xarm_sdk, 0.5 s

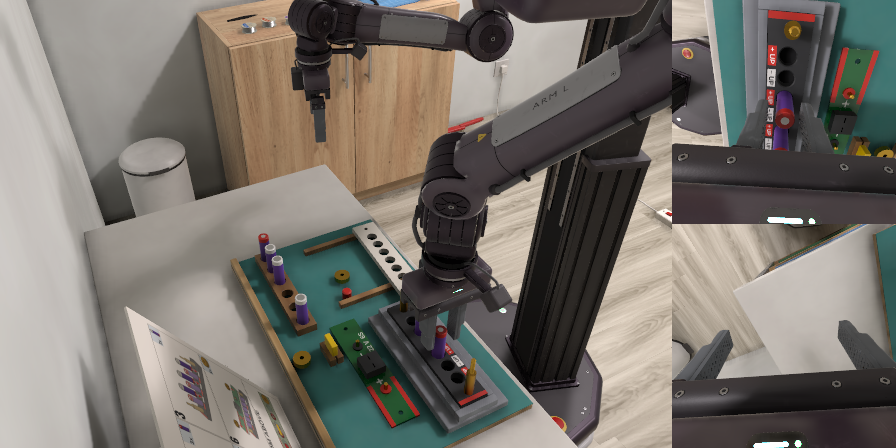R 423 -134 160, 0 0 -100, 0 100 0, 110. L 299 387 85, 0 0 -100, 95 32 0, 32. Base. Camera 487 922 717, -7 -79 -61, -99 11 -3
right.set_servo_cartesian([423.4, -133.6, 160.5, -179.9, -0.1, 180.0])
right.set_gripper_position(850)
left.set_servo_cartesian([299.3, 386.7, 84.9, 179.9, -0.2, 108.6])
left.set_gripper_position(247)
base.move(0.0, 0.0, 0.0)

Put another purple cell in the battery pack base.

right.set_servo_cartesian([422.9, -133.5, 160.7, -179.9, -0.1, 180.0])
left.set_servo_cartesian([328.2, 353.8, 139.3, 179.8, -0.2, 108.6])
base.move(0.1, 0.0, 0.0)
